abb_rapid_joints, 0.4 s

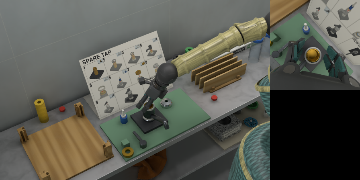R joints 119 13 70 108 90 53 57, 680 214 126, 35 29 -89, 64 -76 1, 70. Torso joints 512. Camera -526 697 1390, 69 -25 -67, -38 -92 -5
MoveAbsJ [118.8,13.1,69.8,107.5,90.1,53.4,56.6], vmax, fine, tool0;
g_MoveTo 70.4;
Set_torso [512.1];

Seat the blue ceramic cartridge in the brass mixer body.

MoveAbsJ [119.5,11.9,71.1,105.3,92.0,54.3,55.2], vmax, fine, tool0;
g_MoveTo 38.3;
